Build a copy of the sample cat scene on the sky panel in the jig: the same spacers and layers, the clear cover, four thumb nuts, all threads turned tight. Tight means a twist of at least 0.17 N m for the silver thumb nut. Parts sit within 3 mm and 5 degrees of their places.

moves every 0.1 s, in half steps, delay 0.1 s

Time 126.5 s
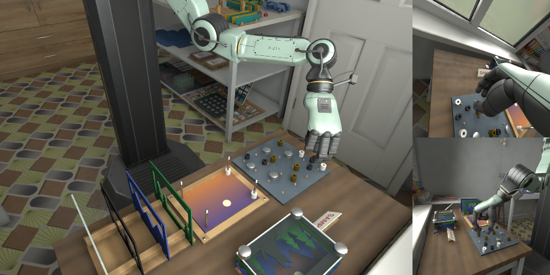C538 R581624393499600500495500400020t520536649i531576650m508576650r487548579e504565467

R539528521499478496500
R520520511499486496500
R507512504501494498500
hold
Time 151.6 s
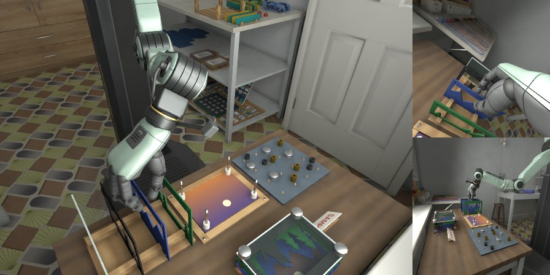C538 R468611341500600500419500442015t519539649i531573650m508573650r487548579e463571442

Rt500505500i500493500m500494500
Rt500505500i500493500m500494500
Rt500505499i500493499m500494499
Rt500505499m500495499
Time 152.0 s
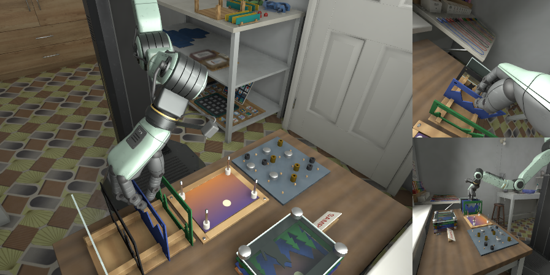C538 R468611341500600500419500442002t519544649i531565651m508566651r487548579e463571442

Ri499497499m499497499
Rt501513496i498493498m499494497r500500498
Rt503522492i497489496m499491495r500500496
Rt503524490i497488495m499489494
Rt503524490i497487495m499488494r500500496
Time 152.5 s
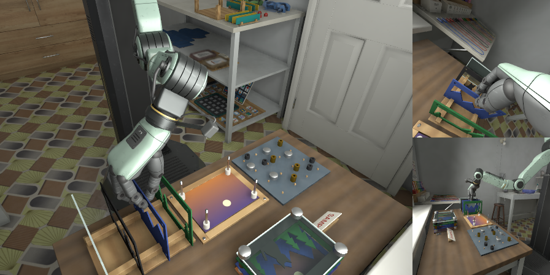C538 R468611341500600500419500442000t519546648i531563650m508564650r487548576e463571442

Rr500500497
Rr500500497
Rr500501497
hold
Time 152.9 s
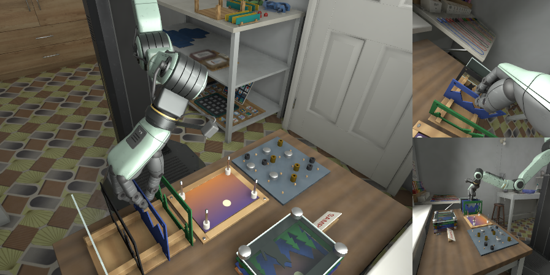C538 R468611341500600500419500442000t520547648i532563650m509563650r487548572e463571442

Rr500501497
R502494501
R502486501r500501498
R500476500
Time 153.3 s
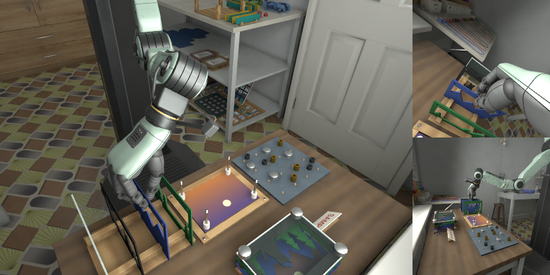C538 R468610341500600500419500442000t520547648i532563650m509563650r487550569e463571442

R500470500m498489495r500502499
R500474500
R500482500
R500490500
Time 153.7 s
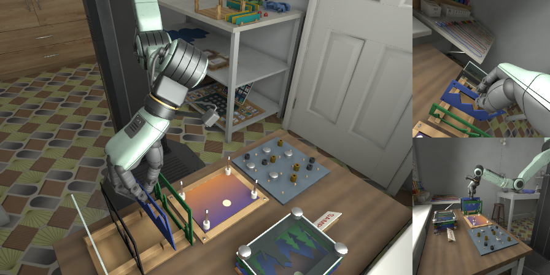C538 R468605341500600500419500442000t519547648i532562650m508564650r487552568e464570441

hold
hold
hold
R500494500496498501500
R502488501490494499500
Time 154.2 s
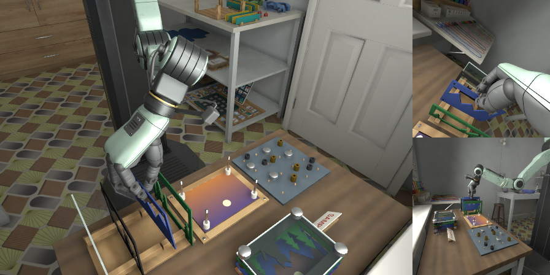C538 R468604341500600500419500442000t519547648i532562650m508564650r487552568e464570441

R504478499482490496500
R506468500475486494500
R508458507468480494500
R508452513463476496500
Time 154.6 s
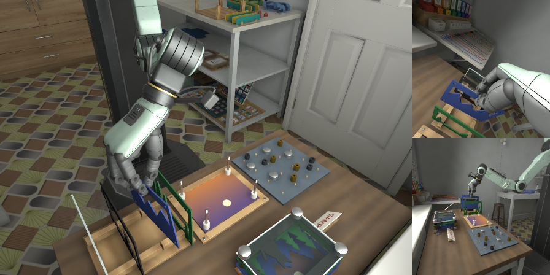C538 R469599341503599487423494436000t519547648i532562650m508564650r487552568e462575447

R510452520460474500500
R513456525460472501500
R515462530461470504500
R517470533462470506500
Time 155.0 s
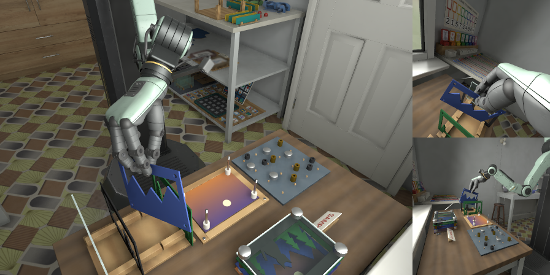C538 R472588344509592461437475427000t519547648i532562650m508564650r487552568e457585463

R520478534463470509500
R524484535465468512500
R527492534464468513500
R527498534463468515500
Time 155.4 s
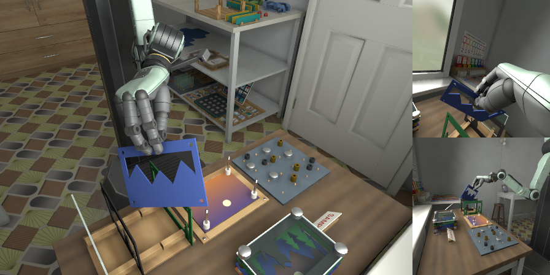C538 R476582350515579440458450424000t519547648i532562650m508564650r487552568e450592481

R531506533465470516500
R534512532465470516500
R534516532465470516500i496487494m499488493r500500499
R534520532466470514500
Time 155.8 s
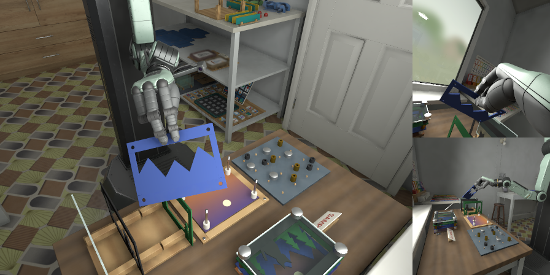C538 R483582357521563425482427434000t519547648i532562650m508564650r487552568e445595497

R532524532467472512500
R530526531468474508500
R529532533468474506500
R529536533468474506500
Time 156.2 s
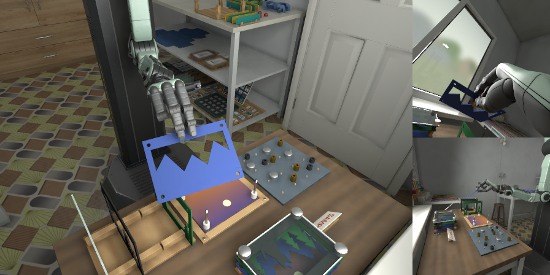C538 R490585364532545417502412453000t519547648i532562650m508563650r487552567e442595506

R527542532470476503500
R523550533470476501500
R518552529471478499500
R513556523477480494500
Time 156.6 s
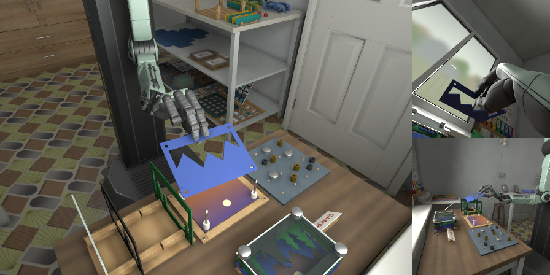C538 R496593371546526415512403477000t519547648i532562650m508563650r487552567e441595507

R508560520482482492500
R506564519484484492500
R504560514488486492500
R499556508492488491500
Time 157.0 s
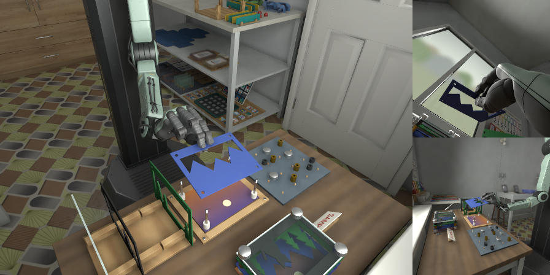C538 R499604377557509419509401495000t519547648i532562650m508563650r487552567e443595499

R498554506496490492500
R497552503498492493500
R497544503500494494500
R497530501502496494500
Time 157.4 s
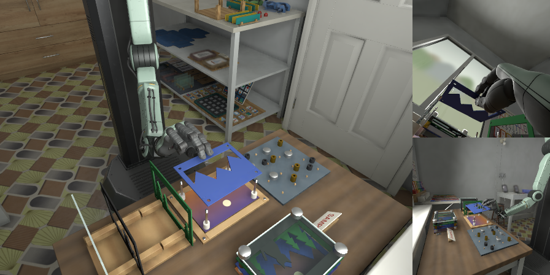C538 R499616379563501423503400500000t519547648i532562650m508563650r487552567e445593487

R500516500
hold
hold
hold
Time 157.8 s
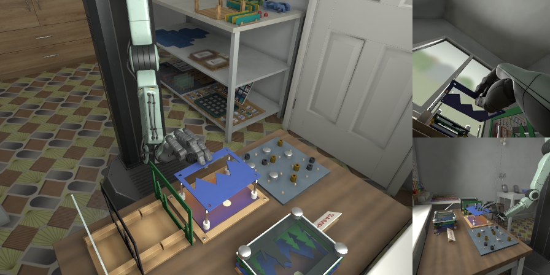C538 R499620379565500424500400500000t519547648i532562650m508563650r487552567e446592481

hold
R502508501
R504514501500502500500
R502518501
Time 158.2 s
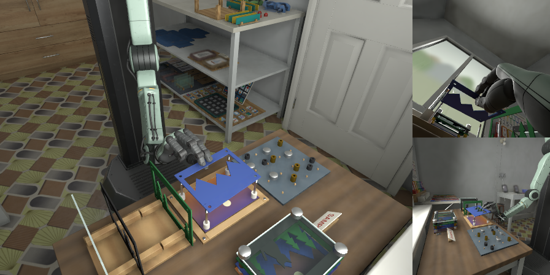C538 R499621379565500424500400499000t519547648i532562650m508563650r487552567e446592481

R500520500
R500518500
R501512498t503518494i496490496m500491496
Rt501506498i499497499m500497499
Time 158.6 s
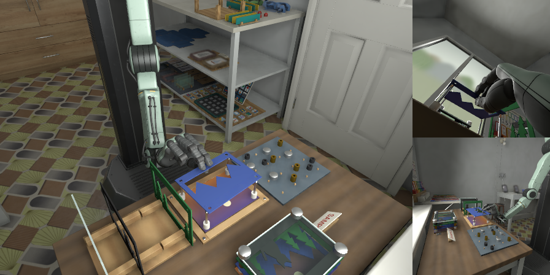C538 R499625379564500423500400500000t519546648i532562650m508563650r487552567e448591475

Rt499500500i501500500m500501500
Rt500499500i501500500
Ri500501500m500501500
R500498500m500501500
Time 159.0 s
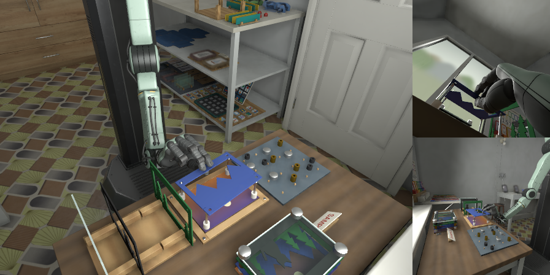C538 R499625379564500423500400500001t519544649i533564651m508564650r487552567e448590474

R499498502t500498500i500503500m499503500
R494498513500504500500t500494499i501509499m500508499r500499504
R486500523500508500500t500493499i499510499r500497507
R482500528500510500500t500496500i498506500m501505500r500497509
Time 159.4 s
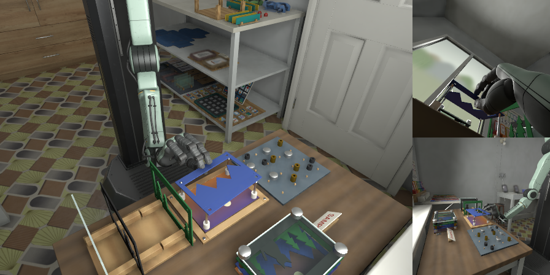C538 R498625381563501422500400499010t519540648i533569650m507570649r487551569e447591477

R483498526498508499500t500499501r500498507
R491500516498504499500t500502500r500500505
R497500503500502500500t500502500i500499500r500500503
Rr500500502
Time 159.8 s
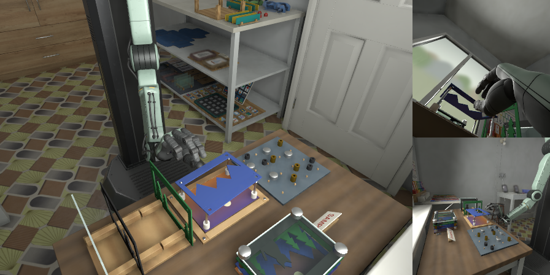C538 R495625385559500419500400500015t519539649i531573650m508573650r487548578e446593486

hold
hold
R500494500e501492498
R500484500e501482498
R500474500e501472498
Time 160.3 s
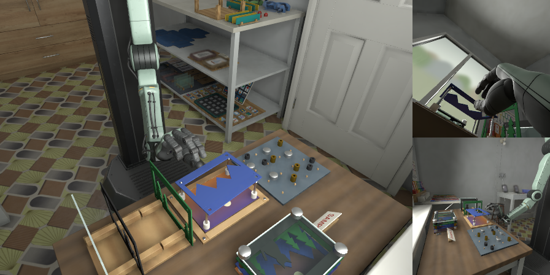C538 R495624385559500419500400500014t519539649i531573650m508573650r487548579e446593486

R500464500e500464500
R500454500e497460508
R500448500e498460512
R500452500e499460508
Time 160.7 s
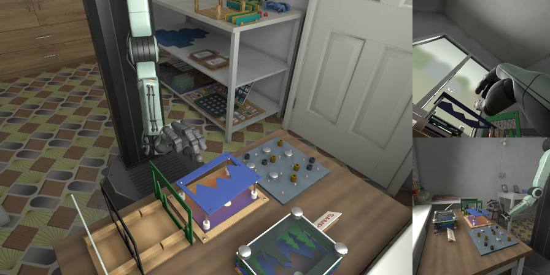C538 R495616385559500419500400500014t519539649i531573650m508573650r487548579e446585487

R499458502e499460502
R499460502e500460500
R500460500e500458500
R500458500e500460500
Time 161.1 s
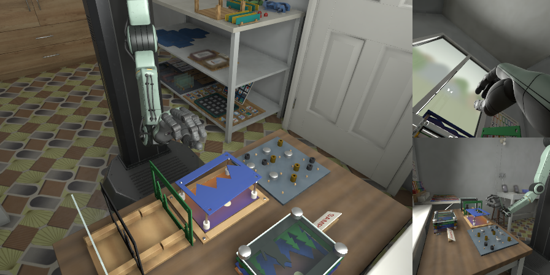C538 R495606385559500419500400500014t519539649i531573650m508573650r487548579e445576488

R500460500e501460498
R500460500e501460498
R500460500e501460498
R500460500e500460500
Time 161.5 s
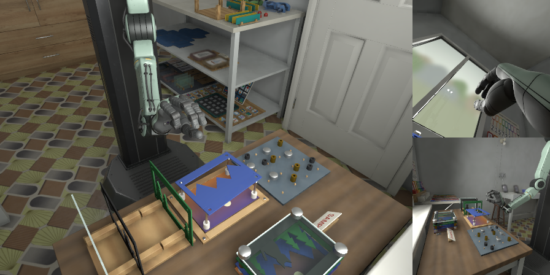C538 R495597385559500419500400500014t519539649i531573650m508573650r487548579e445567488

R500460500e500460500
R500462500e501460498
R500462500e501460498
R500460500e501460498
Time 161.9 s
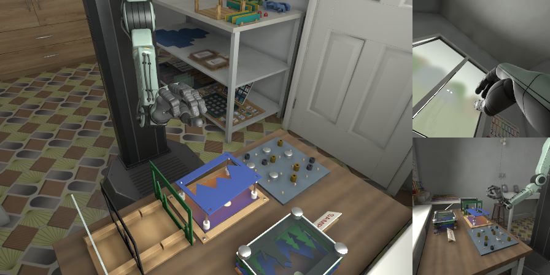C538 R495588385559500419500400500014t519539649i531573650m508573650r487548579e445559488

R500460500e501460498
R500462500e501460498
R500466500e503460492
R500476500e503460484
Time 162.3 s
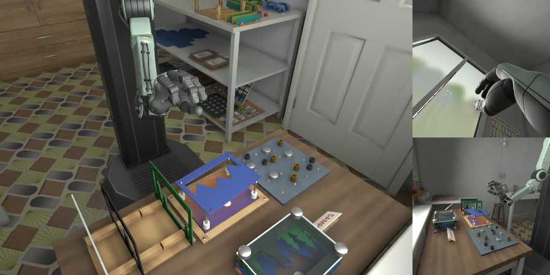C538 R495579385559500419500400500014t519539649i531573650m508573650r487548579e445550488

R500488500e502476488
hold
hold
hold
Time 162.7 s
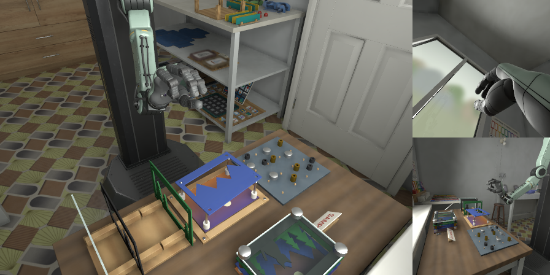C538 R495576385559500419500400500014t519539649i531573650m508573650r487548579e446544486

hold
B501500500
B509500500
B522500499
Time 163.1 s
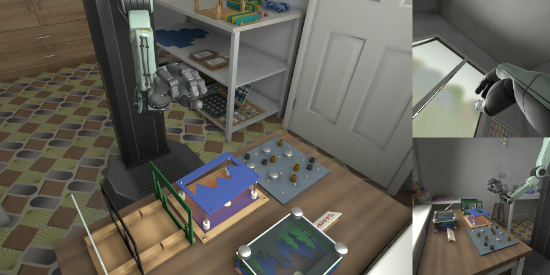C538 R495576385559500419500400500014t519539649i531573650m508573650r487548579e446544486

B535500499
B544500500
B548500500
B546500500
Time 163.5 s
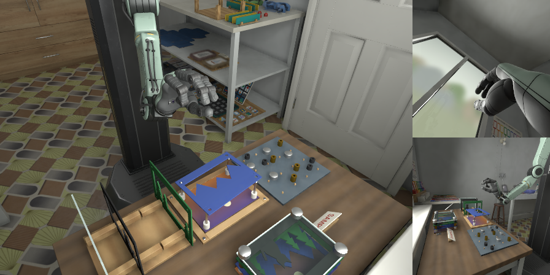C538 R503576374559500419500400500014t519539649i531573650m508573650r487548579e454544474

B539500500
R496496505 B529500500
B516500500
hold
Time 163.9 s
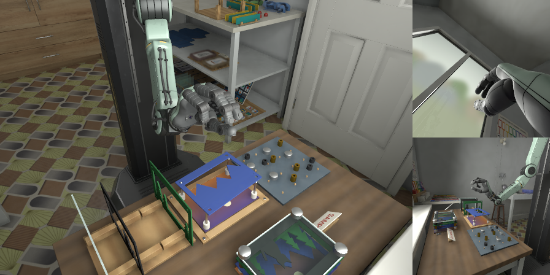C538 R513576358559501419500400500014t519539649i531573650m508573650r487548579e463544460

hold
hold
hold
hold
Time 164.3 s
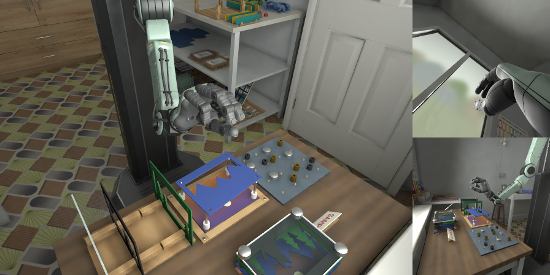C538 R513576358559500419500400500014t519539649i531573650m508573650r487548579e464544459

hold
hold
hold
hold
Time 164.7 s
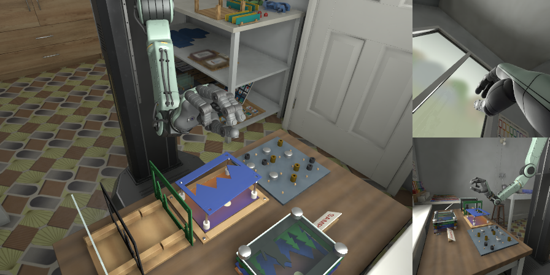C538 R513576358559500419500400500014t519539649i531573650m508573650r487548579e464544459

Ri500501500
R501504498504498499500t500496500i500504500m500504500
R498506499511498499500t500493500i500508500m500508500
R496510499517496499500t500493500
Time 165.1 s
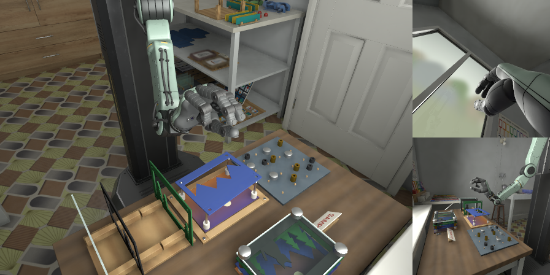C538 R513577358559501419500400498016t519539649i531574650m508574650r487548579e464544459

R496514499526494498500
R495520496537494495500
R494524494547496492500
R494526492552498490500
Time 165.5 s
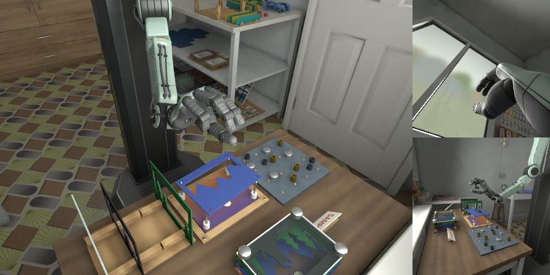C538 R513580357563516424499402478029t519532649i531581650m508581650r487548579e462546468

R494526492556504489500
R494524492557508487500
R494522492556512485500
R494522494554516484500
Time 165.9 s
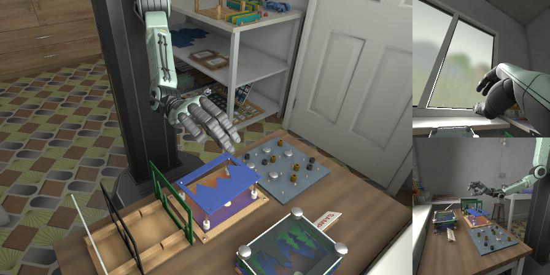C538 R512587356565540435490420441029t519532649i531581650m508581650r487548579e460546480

R495522496551518485500
R497518497540516488500
R498510499523512493500
R498508499516510495500
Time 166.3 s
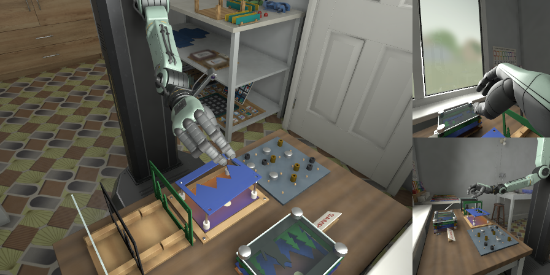C538 R511593355563555445474449418029t519532649i531581650m508581650r487548579e458546486

R500508500516508495500
R499508502518506495500
R499510502521510494500
R497514501528518492500
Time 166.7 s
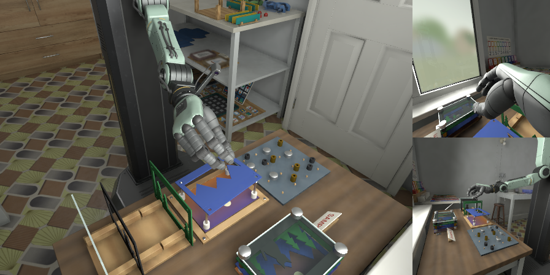C538 R511595355562559449467461414029t519532649i531581650m508581650r487548579e457546487

R495518503535526490500
R491520508542534488500
R494522511542534488500
R495524515542536488500
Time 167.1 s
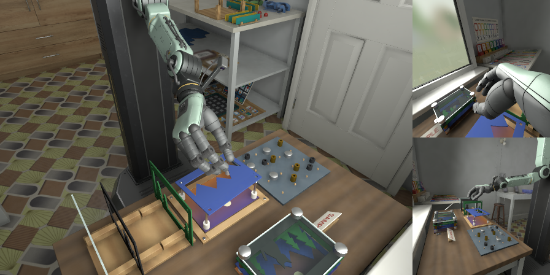C538 R509599356559567454449487415029t519532649i531581650m508581650r487548579e457546486

R494522517541540490500
R494520519540544494500
R493520521537546495500
R493518521535548497500
